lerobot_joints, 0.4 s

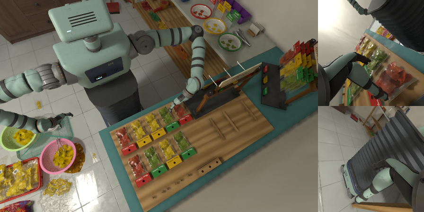R joints -19 99 -47 123 -75 35 38, 62 -378 696, 1 0 -100, -50 87 -1, 81, tips 13 -10 103, 18 89 104, 3 90 105. L joints 34 90 -39 117 -79 57 90, 403 289 856, 18 -1 -98, 4 100 -1, 81, tips 13 15 101, 18 -89 104, 3 -91 104. Torso joints 204. Base. Camera 663 -43 1749, -33 24 -91, 51 86 4
{"right_j1.pos": -19.3, "right_j2.pos": 98.9, "right_j3.pos": -47.4, "right_j4.pos": 122.9, "right_j5.pos": -75.2, "right_j6.pos": 35.2, "right_j7.pos": 38.2, "right_grip.pos": 100, "right_thumb_x.pos": 12.6, "right_thumb_y.pos": -10.3, "right_thumb_z.pos": 103.3, "right_index_x.pos": 17.8, "right_index_y.pos": 89.0, "right_index_z.pos": 104.3, "right_middle_x.pos": 3.4, "right_middle_y.pos": 89.6, "right_middle_z.pos": 105.3, "left_j1.pos": 33.7, "left_j2.pos": 89.8, "left_j3.pos": -39.5, "left_j4.pos": 116.6, "left_j5.pos": -78.8, "left_j6.pos": 56.9, "left_j7.pos": 89.9, "left_grip.pos": 100, "left_thumb_x.pos": 12.8, "left_thumb_y.pos": 14.9, "left_thumb_z.pos": 101.2, "left_index_x.pos": 17.7, "left_index_y.pos": -88.8, "left_index_z.pos": 104.3, "left_middle_x.pos": 3.3, "left_middle_y.pos": -91.3, "left_middle_z.pos": 104.2, "t1.pos": 204.2, "forward.pos": 0.0, "left.pos": 0.0, "turn_left.pos": 0.0}

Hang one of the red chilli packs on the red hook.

{"right_j1.pos": -19.3, "right_j2.pos": 98.9, "right_j3.pos": -47.4, "right_j4.pos": 123.0, "right_j5.pos": -75.3, "right_j6.pos": 35.2, "right_j7.pos": 38.3, "right_grip.pos": 100, "right_thumb_x.pos": 12.6, "right_thumb_y.pos": -10.3, "right_thumb_z.pos": 103.3, "right_index_x.pos": 17.8, "right_index_y.pos": 89.0, "right_index_z.pos": 104.3, "right_middle_x.pos": 3.4, "right_middle_y.pos": 89.6, "right_middle_z.pos": 105.3, "left_j1.pos": 32.4, "left_j2.pos": 90.8, "left_j3.pos": -38.9, "left_j4.pos": 113.8, "left_j5.pos": -76.1, "left_j6.pos": 58.3, "left_j7.pos": 84.7, "left_grip.pos": 100, "left_thumb_x.pos": 12.7, "left_thumb_y.pos": 12.8, "left_thumb_z.pos": 102.4, "left_index_x.pos": 17.7, "left_index_y.pos": -90.9, "left_index_z.pos": 103.3, "left_middle_x.pos": 3.8, "left_middle_y.pos": -91.7, "left_middle_z.pos": 104.3, "t1.pos": 204.2, "forward.pos": 0.0, "left.pos": 0.0, "turn_left.pos": 0.0}
